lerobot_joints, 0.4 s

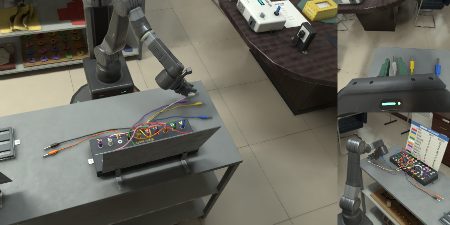R joints -26 27 80 55 67 85, 464 342 65, -14 77 -62, 98 17 0, 23. Torso joints 227. Base. Camera 1375 -250 1232, -54 29 -79, 33 94 12
{"j1.pos": -26.0, "j2.pos": 27.2, "j3.pos": 80.4, "j4.pos": 54.8, "j5.pos": 66.8, "j6.pos": 85.5, "grip.pos": 21, "t1.pos": 226.9, "forward.pos": 0.0, "left.pos": 0.0, "turn_left.pos": 0.0}

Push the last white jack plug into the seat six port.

{"j1.pos": -25.8, "j2.pos": 28.2, "j3.pos": 81.3, "j4.pos": 55.9, "j5.pos": 65.7, "j6.pos": 83.8, "grip.pos": 21, "t1.pos": 227.0, "forward.pos": -0.1, "left.pos": 0.0, "turn_left.pos": 0.0}
